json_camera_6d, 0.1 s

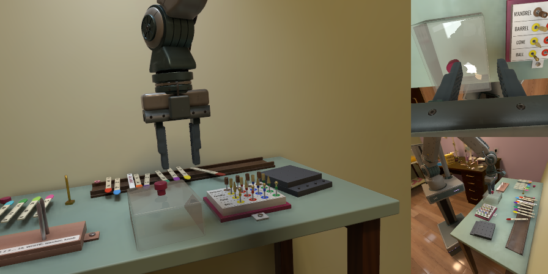R -45 40 528, 8 98 16, 96 -12 26, 45. Camera 232, -8 -98 -16
{"arm": {"position": [-0.045, 0.040, 0.528], "rotation": [-0.279, -0.133, 0.951, 0.957, -0.120, 0.264], "gripper": 0.045}}

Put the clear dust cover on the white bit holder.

{"arm": {"position": [-0.074, 0.050, 0.510], "rotation": [-0.279, -0.129, 0.952, 0.957, -0.116, 0.265], "gripper": 0.045}}
